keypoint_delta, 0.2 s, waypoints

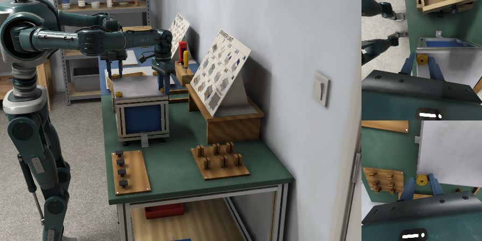R -77 587 1637, 0 100 0, -52 0 85, 37. L -299 587 1829, -1 100 0, 100 1 -3, 37. Base. Camera 1641, -1 41 91, 100 2 0

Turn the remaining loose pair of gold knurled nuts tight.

R500500500490500510509501491 L499500499489500500515500504 B500500500
